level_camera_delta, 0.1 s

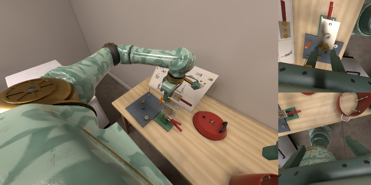R 278 193 -14, 0 100 0, 70 0 -71, 110. L 150 381 307, -1 100 2, -73 1 -68, 33. Base. Camera 623, 0 75 66, 100 0 0

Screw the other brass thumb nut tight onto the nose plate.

R500500500 L486508515499459501503 B500500500
